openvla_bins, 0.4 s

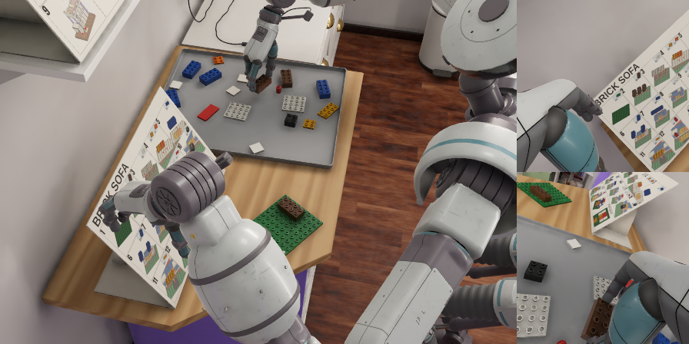R 6 -270 1729, 0 67 74, -60 59 -53, 38, tips 22 18 153, 21 97 154, 9 55 80. L -193 112 1076, 0 66 75, 87 37 -32, 119, tips 21 14 152, 30 -130 154, 6 -130 154. Base. Camera 1183, 1 -66 -75

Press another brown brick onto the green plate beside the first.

129 131 121 128 138 139 50 128 128 128 128 128 128 128 128 128 128 128 128 128 128 128 255 128 128 128 128 128 128 128 128 128 128 128 128
